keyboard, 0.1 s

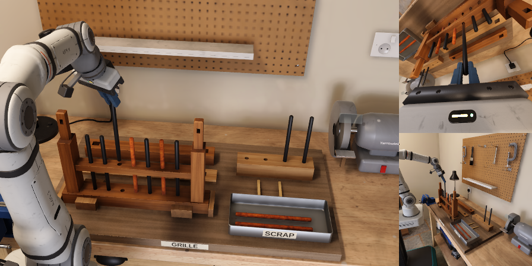R -216 621 1009, 22 91 36, -85 0 52, 11. Camera 1001, 1 58 81, 100 -1 0

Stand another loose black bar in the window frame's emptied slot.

> f2 x11
